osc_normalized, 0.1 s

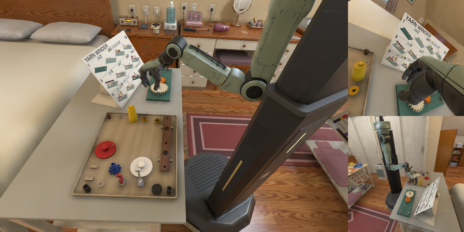R 401 288 136, 3 1 -100, 88 48 3, 35, tips 20 29 149, 31 83 150, 8 83 150, -13 48 79. Base. Camera -282 526 630, 62 -35 -70, -45 -89 5

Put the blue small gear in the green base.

[-0.110, 0.103, -0.006, 0.007, 0.004, 0.026, 0.40, 0.000, 0.000, 0.000, 0.000, 0.000, 0.000, 0.000, 0.000, 0.000, 0.000, 0.000, 0.000, 0.000, 0.000, 0.000]
